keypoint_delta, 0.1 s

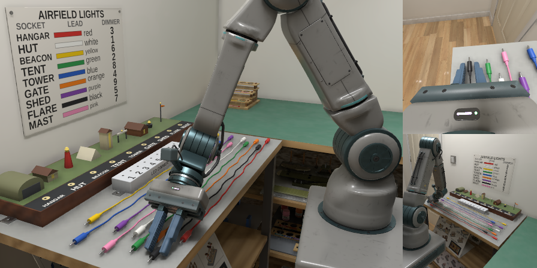R -76 411 597, -33 61 -72, -91 0 42, 21. Base. Camera 426, 0 31 95, 100 0 0

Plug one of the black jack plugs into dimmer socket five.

R500503500496500502504500498 B500500500
